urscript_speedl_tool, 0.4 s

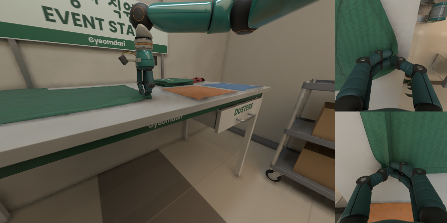R -79 83 423, 0 100 0, -56 0 83, 0, tips 0 -4 142, 12 6 145, -12 4 144. L -415 83 39, -1 100 0, 56 1 -83, 0, tips 0 6 142, 12 -6 145, -12 -7 145. Base. Head -34 20. Camera 900, 0 34 94, 100 0 0

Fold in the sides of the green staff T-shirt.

speedl(in_tool([-0.002, -0.015, -0.035, 0.00, 0.00, 0.00]), a=5) # right
rq_move(255) # right
set_thumb([0.000, 0.000, 0.000]) # right
set_index([0.000, 0.000, 0.000]) # right
set_middle([0.000, 0.000, 0.000]) # right
speedl(in_tool([0.002, 0.014, -0.039, 0.00, 0.00, 0.00]), a=5) # left
rq_move(255) # left
set_thumb([0.000, 0.000, 0.000]) # left
set_index([0.000, 0.000, 0.000]) # left
set_middle([0.000, 0.000, 0.000]) # left
set_base([0.000, 0.000, 0.000])
set_head([0.00, 0.00])
